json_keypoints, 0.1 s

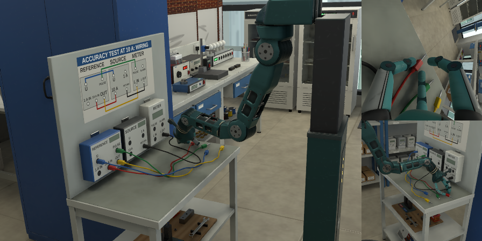R 529 -264 830, 3 -80 -60, -85 -34 40, 30, tips 0 -23 153, 20 12 152, -20 12 153. Base. Camera -275 1485 1535, 42 -86 -30, -90 -43 -5
{"arm": {"points": [525.1, -168.2, 901.5, 550.5, -255.8, 819.5, 507.7, -272.5, 839.5], "thumb": [0.0, -23.3, 152.7], "index": [20.2, 11.7, 152.1], "middle": [-20.3, 11.7, 152.6]}, "base": [0.0, 0.0, 0.000]}

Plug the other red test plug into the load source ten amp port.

{"arm": {"points": [524.9, -168.4, 893.8, 550.4, -255.7, 811.7, 507.6, -272.6, 831.6], "thumb": [0.0, -23.6, 152.1], "index": [20.4, 11.9, 152.2], "middle": [-20.5, 12.0, 152.6]}}
